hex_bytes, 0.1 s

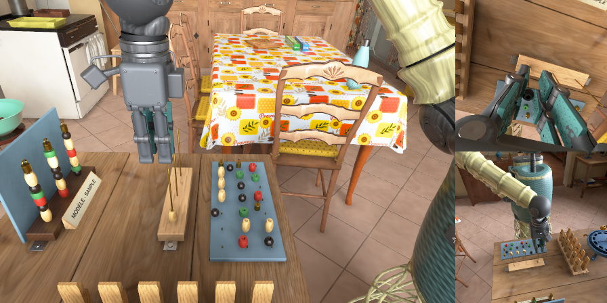R -106 252 396, 0 100 0, -3 0 100, 16. Camera 427, 2 54 84, 100 -4 0

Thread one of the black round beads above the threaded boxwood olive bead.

8017FC829800800800E7D
